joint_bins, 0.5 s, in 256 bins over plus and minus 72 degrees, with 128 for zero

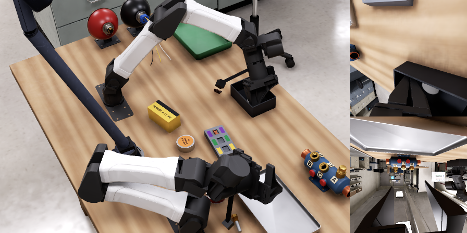R joints -34 -71 162 26 46 -33, 272 -324 974, 92 21 -34, -29 93 -21, 75. L joints 25 41 77 47 62 22, 433 26 878, 0 -52 -86, 10 85 -51, 0. Camera -253 -1131 2148, 25 68 -69, 91 -41 -8

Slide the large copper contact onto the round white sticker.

128 128 128 128 128 128 255 126 122 136 121 136 129 0
